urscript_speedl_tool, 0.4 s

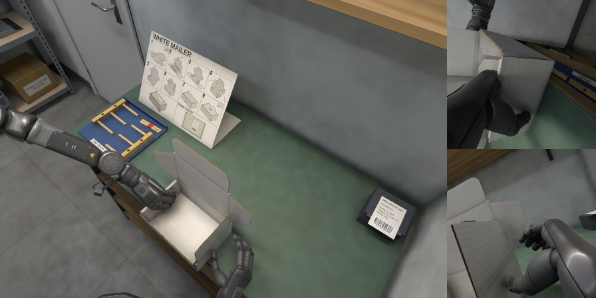R 6 770 233, -26 21 94, 77 -54 33, 63, tips 17 9 124, 21 86 125, 4 87 125, -12 87 122, -27 89 109. L -184 832 407, 46 83 33, -54 -3 84, 4, tips 15 -37 123, 20 -58 125, 5 -54 126, -12 -52 120, -28 -52 109. Base. Camera 862, 0 81 59, 100 0 0

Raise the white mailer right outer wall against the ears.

speedl(in_tool([0.014, -0.015, 0.017, 0.08, 0.01, -0.84]), a=5) # right
rq_move(81) # right
set_thumb([-0.003, -0.003, 0.000]) # right
set_index([0.000, 0.000, 0.000]) # right
set_middle([0.000, 0.000, 0.000]) # right
set_ring([0.000, 0.000, 0.000]) # right
set_little([0.000, 0.000, 0.000]) # right
speedl(in_tool([0.001, 0.001, 0.001, 0.00, 0.00, 0.00]), a=5) # left
rq_move(254) # left
set_thumb([0.000, 0.000, 0.000]) # left
set_index([0.000, 0.000, 0.000]) # left
set_middle([0.000, 0.000, 0.000]) # left
set_ring([0.000, 0.000, 0.000]) # left
set_little([0.000, 0.000, 0.000]) # left
set_base([0.000, 0.000, 0.000])
